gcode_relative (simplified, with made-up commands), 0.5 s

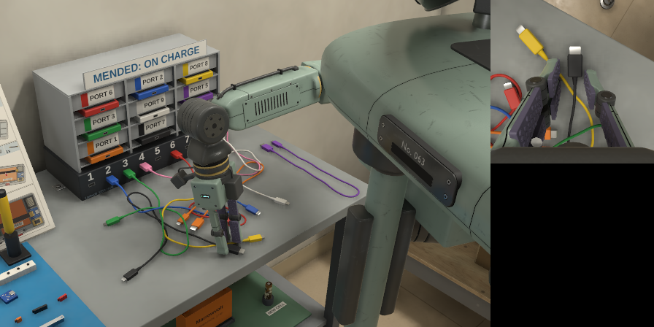R 464 210 22, -11 -14 -98, -75 66 -1, 28. Base. Camera -392 490 737, 80 -29 -52, -33 -94 2

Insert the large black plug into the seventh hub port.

G91 G1 X-0.9 Y0.4 Z0.0 A0.0 B0.0 C0.0 S0.0
